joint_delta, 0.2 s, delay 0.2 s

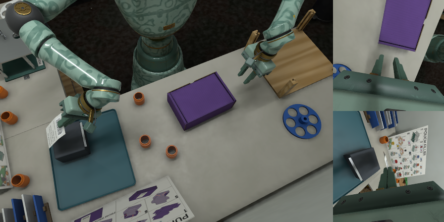R joints 118 57 -126 95 110 -137 91, 481 -533 215, -8 -81 -58, -5 -57 82, 0. L joints 100 32 -95 83 126 -89 -11, 554 124 160, 1 -23 -97, -100 -3 0, 28. Torso joints 316. Camera 851 -346 907, -36 18 -92, 42 91 1

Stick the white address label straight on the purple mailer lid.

R507487498577491497520500 L500502500501500500499500
